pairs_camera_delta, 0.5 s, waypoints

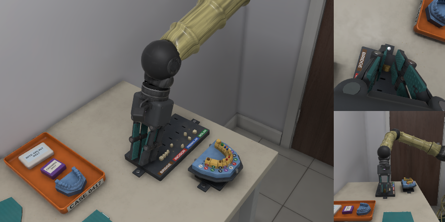R -56 101 818, -19 91 37, -77 -37 52, 21. Base. Camera 635, -6 -77 -63

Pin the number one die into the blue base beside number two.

position x=+0 y=+0 z=-1 rotation rx=-0.1 ry=+0.0 rz=+0.1 grip=-11 | base forward=+0 left=+0 turn_left=+0.0
